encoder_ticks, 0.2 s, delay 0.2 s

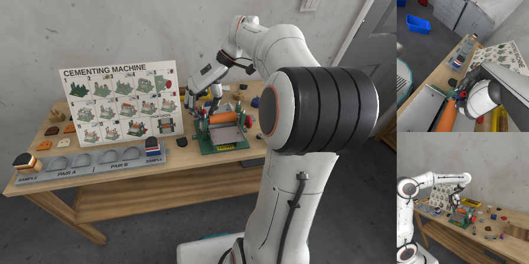R joints 10 12 89 0 103 -137, 555 25 134, 1 -8 -100, -1 100 -8, 28, tips 21 45 176, 33 94 178, 9 94 179, -14 61 80, -31 59 72. Torso joints 320. Base. Head -10 46. Camera 21 143 588, 69 -12 -72, -17 -99 0
2158,2186,3064,2044,3223,486,28,21,45,176,33,94,178,9,94,179,-14,61,80,-31,59,72,320,0,0,2048,1937,2569

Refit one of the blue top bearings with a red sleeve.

2087,2171,3064,1945,3165,597,35,21,39,176,33,95,178,9,95,178,-14,58,88,-30,56,82,320,0,0,2048,1939,2569
